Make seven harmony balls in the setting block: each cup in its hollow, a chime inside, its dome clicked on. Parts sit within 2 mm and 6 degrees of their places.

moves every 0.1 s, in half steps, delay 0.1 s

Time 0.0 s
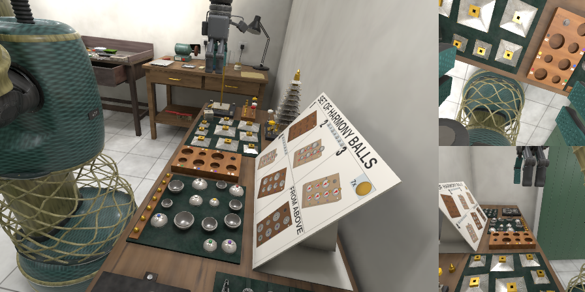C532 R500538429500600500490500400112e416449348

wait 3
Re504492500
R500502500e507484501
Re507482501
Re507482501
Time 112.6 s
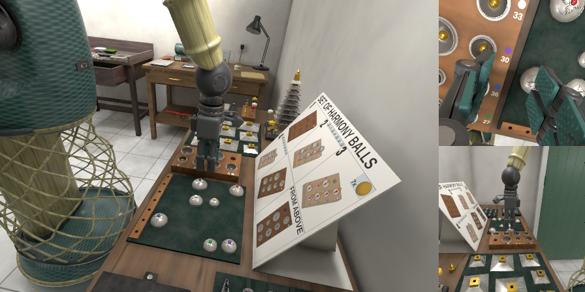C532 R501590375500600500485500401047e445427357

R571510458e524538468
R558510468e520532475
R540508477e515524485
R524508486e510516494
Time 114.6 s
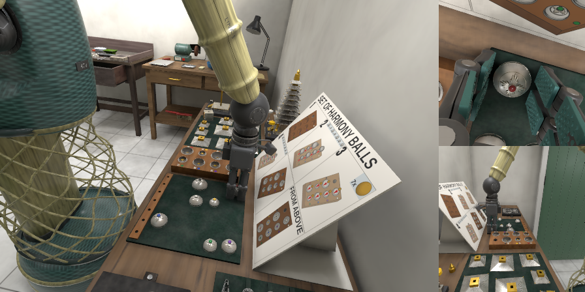C532 R520601363500600500484500401047e456442348

hold
hold
R499500503500500500494
hold
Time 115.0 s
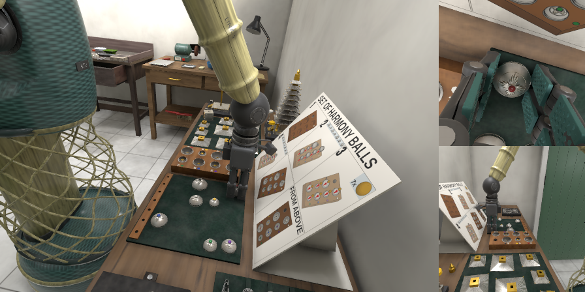C532 R520601363500600500484500401037e456442348

hold
hold
R500488500
R498474501
R488454511
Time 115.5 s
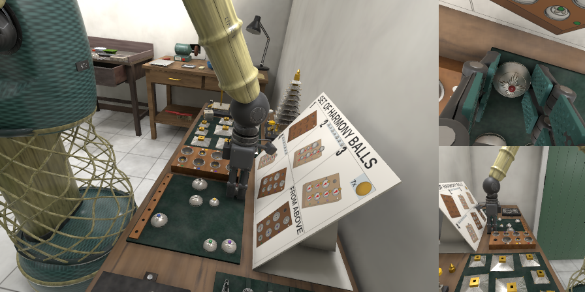C532 R520601363500600500484500401037e455442348

R475446525
R458454544
R440470561
R433484569
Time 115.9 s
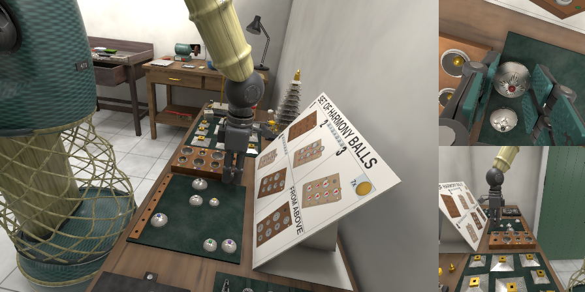C532 R514591368501600500484500401037e449433351

R432492570
R432498570
R431502569
R432506570e490482552
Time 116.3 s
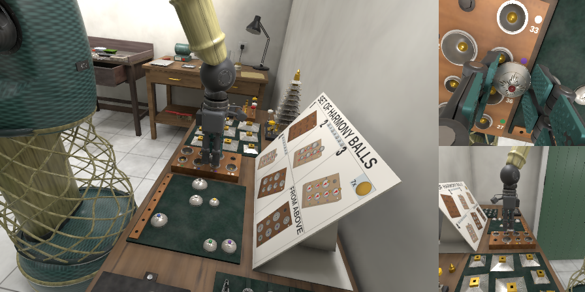C532 R499588384501600499484500401037e445424366

R435508568e493486552
R445510556e494490554
R455510546e496494546
R468510532e500498532
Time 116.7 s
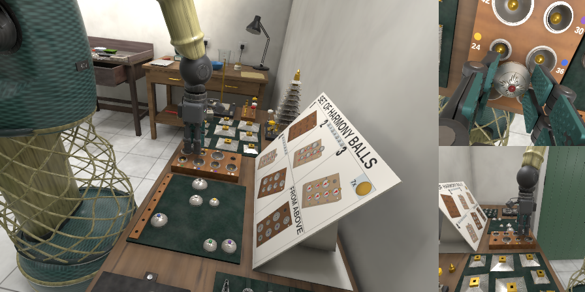C532 R485590398500600499484499401037e443421379

R481506520e501500518
R491504509e500502504
hold
hold
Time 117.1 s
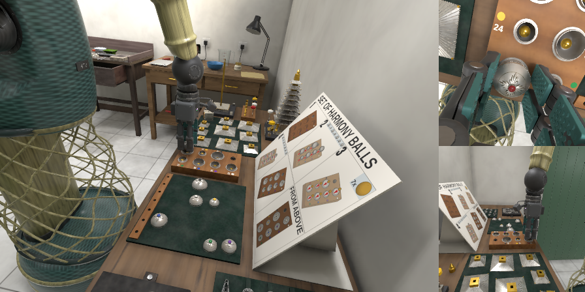C532 R481592403500600500484500401037e443421384

hold
R500508500
R500514500
R501516502
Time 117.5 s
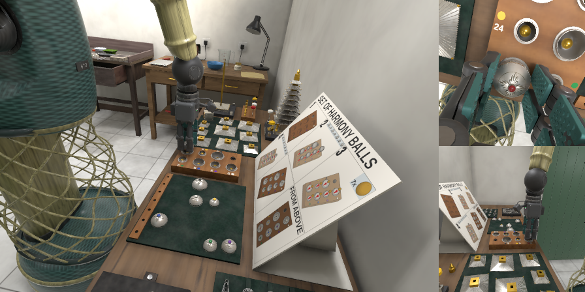C532 R480592403500600500484500401037e443421384

R501512502
R500508500
R500504500500500500510
R500502500500500500505
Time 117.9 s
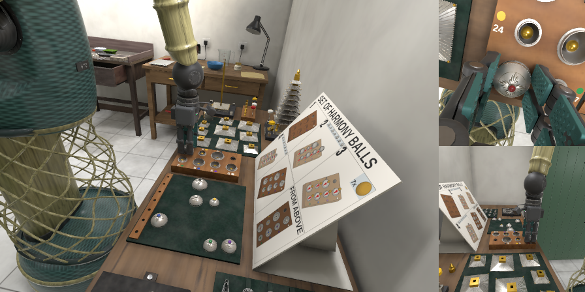C532 R481595403500600500484500401037e445423386

hold
hold
hold
hold
R498478501
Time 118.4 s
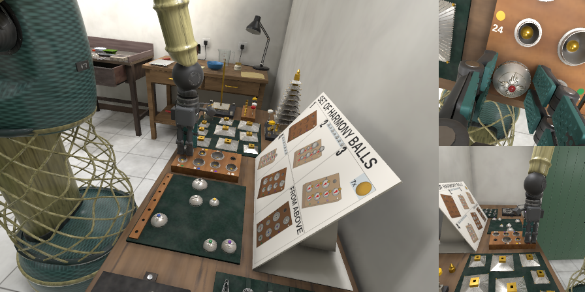C532 R481595403500600500484500401043e446423386

R498460501500500500470
R498470501
R498492501
hold
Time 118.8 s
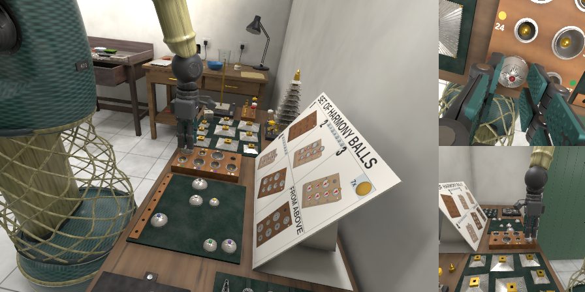C532 R480590403500600500484500401016e442420384

hold
R499506498
R500512500
R501512502
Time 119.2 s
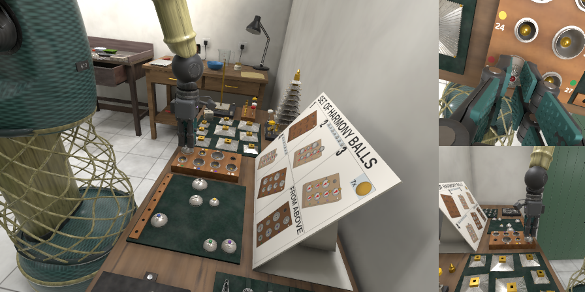C532 R480590403500600500484500401012e442420384

hold
hold
hold
R500510500
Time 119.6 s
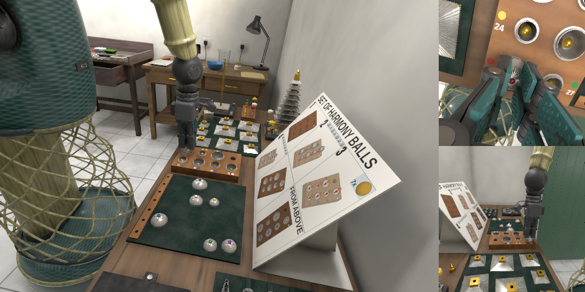C532 R480592403500600500484500401013e443421385

R500518500
R500524500
R500528500
hold
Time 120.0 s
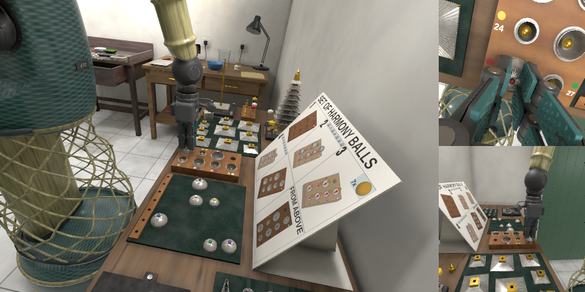C532 R480592403500600500484500401013e443421385

R500528500
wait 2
R500514500
R501498497501500502508
R504480475
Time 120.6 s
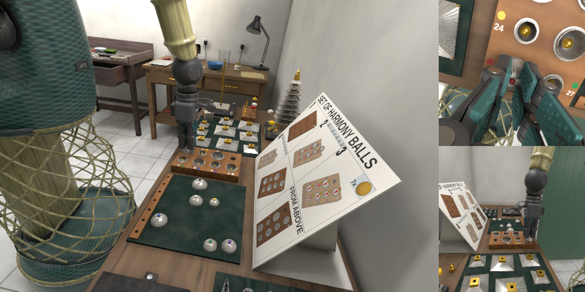C532 R480592403500600500484500401013e443421385

R512464447500500500521
R518472421
R523492402500500500508
R526506396
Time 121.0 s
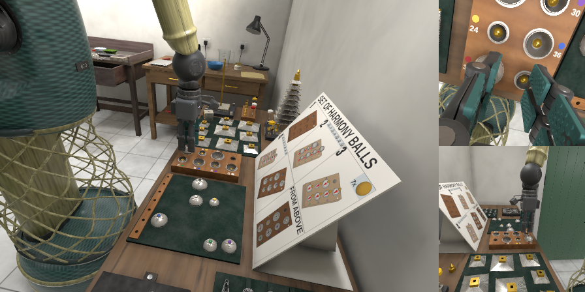C532 R483587392500600500484500401034e439418374

R526510396
R523514398
R523516402e501524419
R522518412e501524428
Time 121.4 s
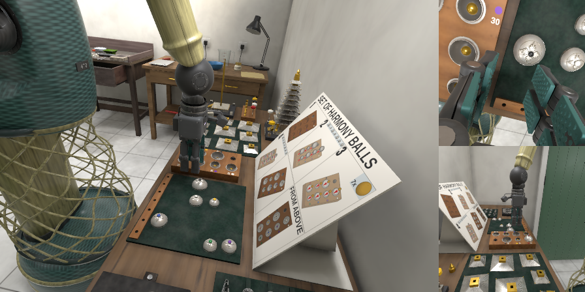C532 R488589370499600501484500401041e439422355

R518516426499500498500e500522447
R513512449e501516469
R507508471
R502504487
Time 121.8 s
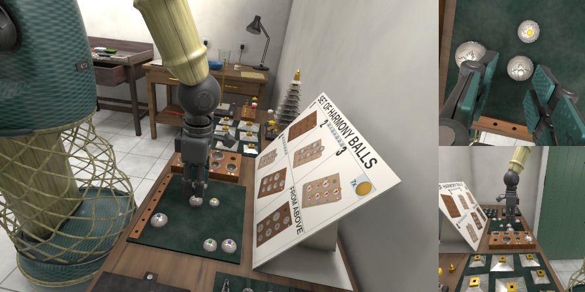C532 R492593353500600501485501401041e439427341

hold
R500500500
hold
R501502502
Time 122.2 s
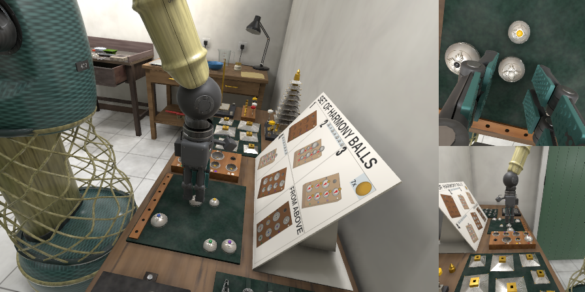C532 R492593351500600500485500401041e439427340

R501512502
R498524501
R498530501
R500528500
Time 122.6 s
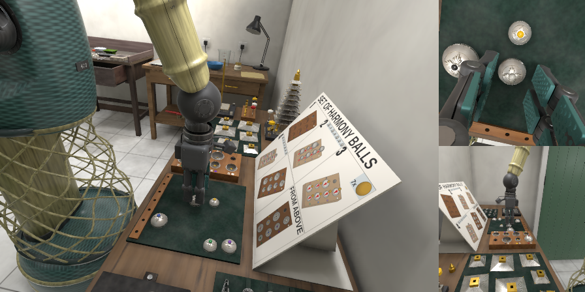C532 R492596351500600500485500401041e442429341

R500522500
R500514500
hold
R498502501
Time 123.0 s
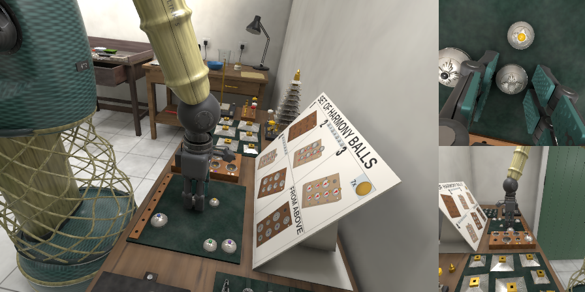C532 R492601351500600500485500401041e445432342

R499500503500500500487
hold
R500500500
hold
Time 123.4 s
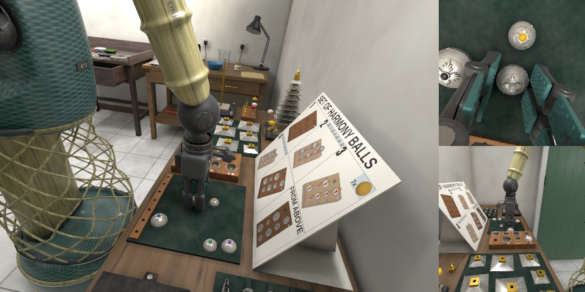C532 R492601352500600500485500401032e445432342

hold
R500500500500500500493
R500500500500500500504
hold
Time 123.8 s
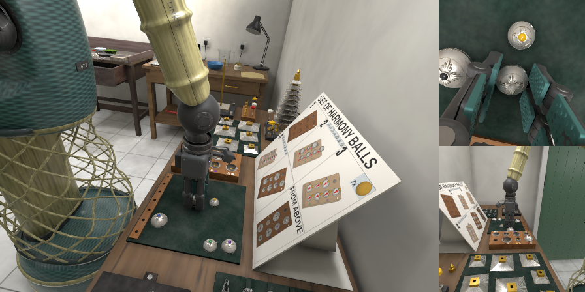C532 R492601351500600500485500401032e445433342

hold
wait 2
R500486500
R502468503
R513450518
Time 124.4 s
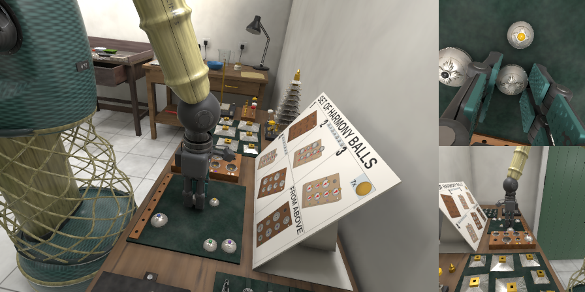C532 R493599351500600500485500401032e444432342

R525442536
R543456561
R558476580e521502541
R565494587e535516547
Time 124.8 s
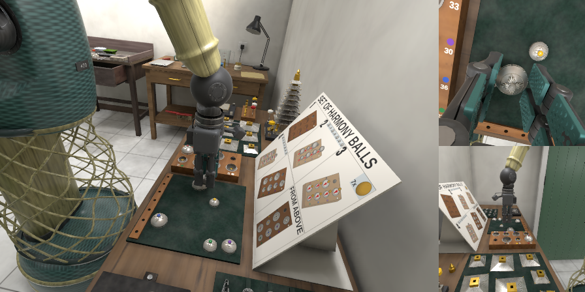C532 R500589361500600500484500401032e441426346

R564502586e539522549
R556508576
R548510565
R533510546
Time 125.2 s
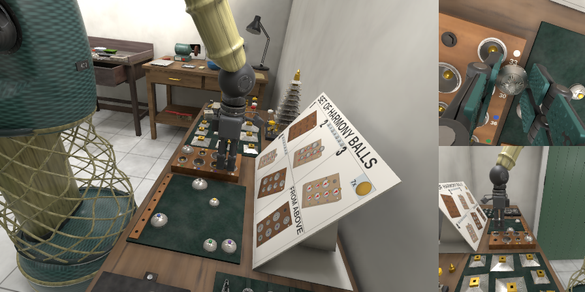C532 R513590379499600500484500401032e449431357

R520508528
R509504511
R500502504
R498500501
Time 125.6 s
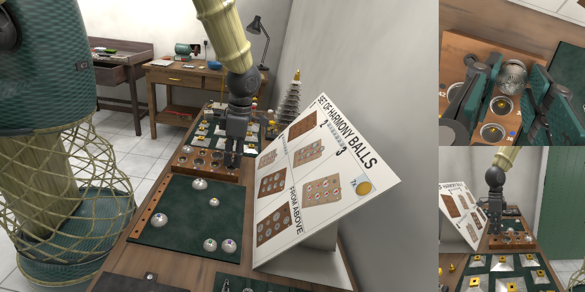C532 R517591384500600500484500401032e453434362

hold
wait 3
R499500498
hold
hold
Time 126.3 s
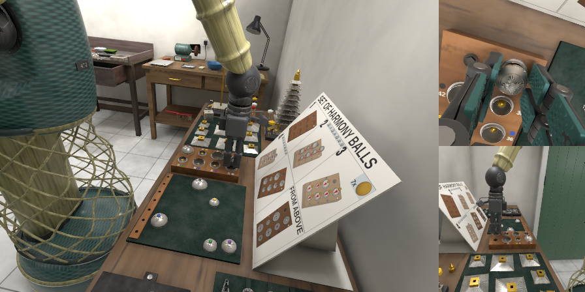C532 R517591384500600500485500401032e453434362

hold
R500508500
R499516498
R499518498
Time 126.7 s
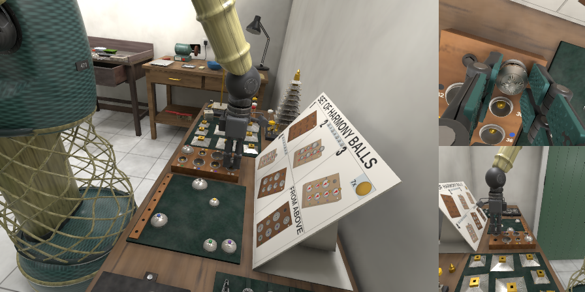C532 R517593384500600500485500401032e453434362

R500512500
R501508502
R500504500500500500510
R500502500500500500505
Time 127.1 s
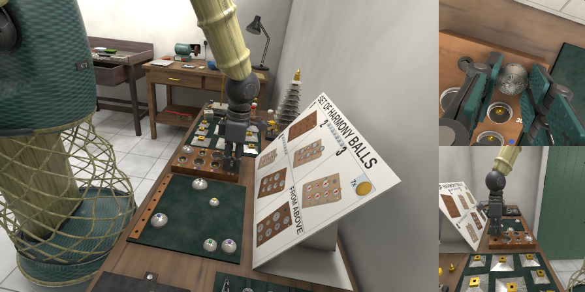C532 R517595384500600500485500401032e455436362

hold
hold
hold
hold
R500482500
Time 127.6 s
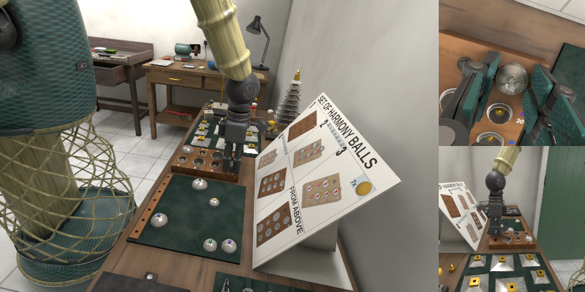C532 R517596384500600500485500401037e455436362

R498468501500500500475
R498474501
hold
hold
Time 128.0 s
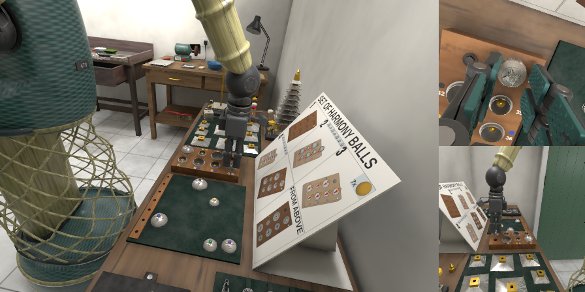C532 R517591384500600500485500401023e453433362

hold
R498506501
R498512501
R500512500
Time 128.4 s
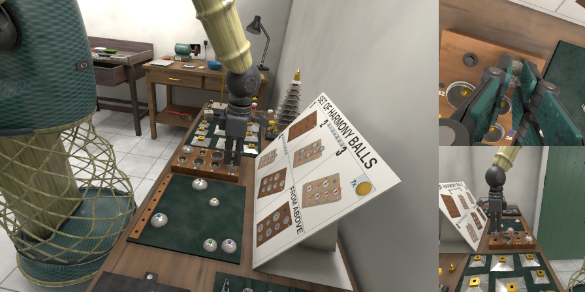C532 R517592384500600500485500401012e453434362

hold
hold
R500510500
R500516500
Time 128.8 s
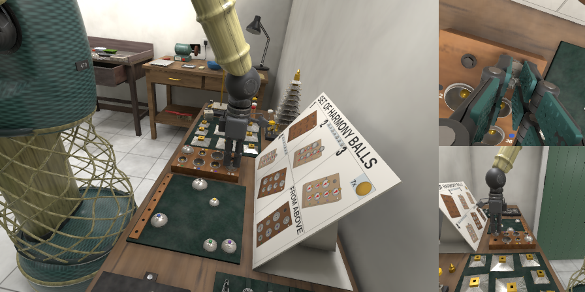C532 R517593384500600500485500401012e453434362

R500522500
R500526500
R498526501
hold
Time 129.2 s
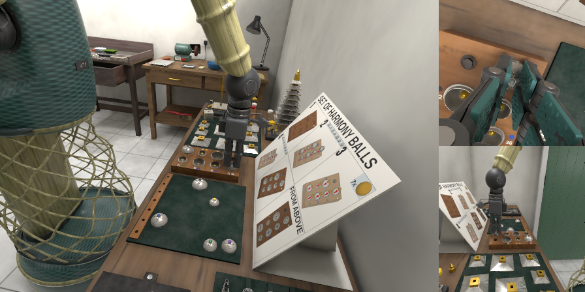C532 R517593384500600500485500401012e454435362

hold
R500514500
R498500497501500502506
R492478482e481484474
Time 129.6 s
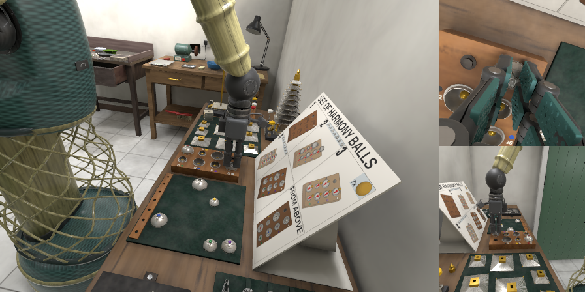C532 R517593384500600500485500401013e454435363

R484458463500500500517e467472461
R475466436e464474449
R469492416e471488440
R467514408
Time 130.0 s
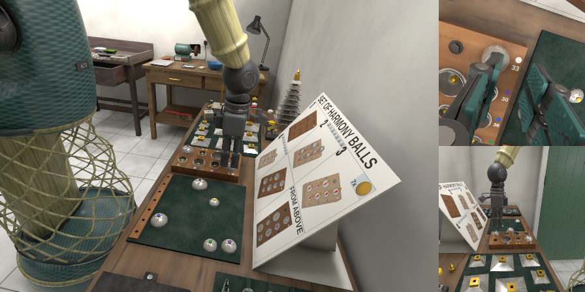C532 R514587376500600500485500401030e448430355

R470522409
R471524424
R477526442
R486522462
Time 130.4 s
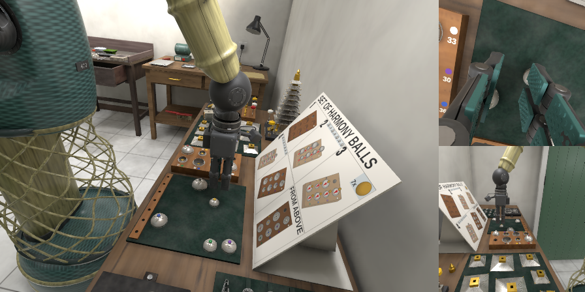C532 R507591357500600501485501401030e444431342

R493516479
R497508490
hold
hold
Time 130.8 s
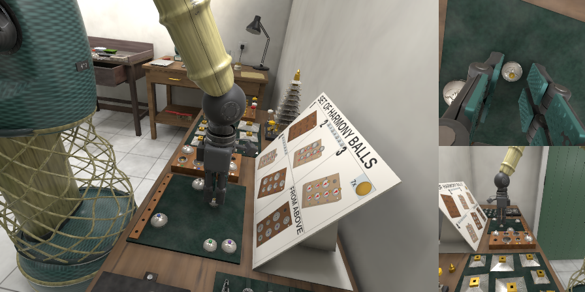C532 R504595351500600501485501401030e444433339

hold
hold
hold
R499500503
hold
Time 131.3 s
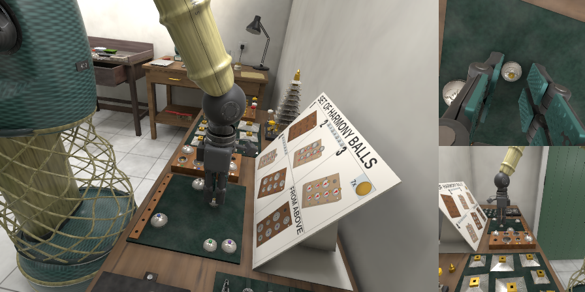C532 R505595351500600500485500401030e444433339

hold
hold
R500510500
R498520501
R498522501
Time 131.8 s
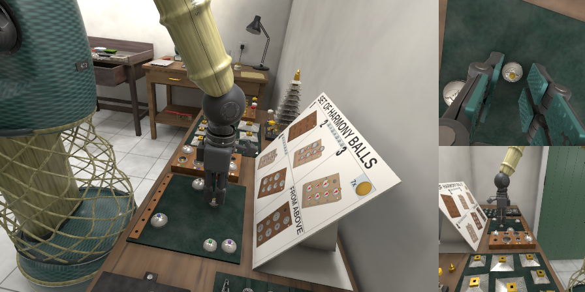C532 R504596351500600500485500401030e445434339

R500520500
R500516500
R500514500
hold
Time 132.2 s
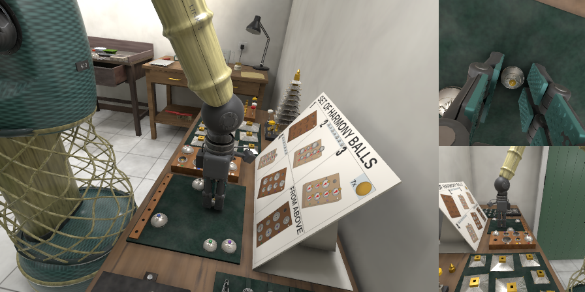C532 R504600351500600500485500401030e448436340

hold
R500500500500500500490
R500500500500500500488
hold
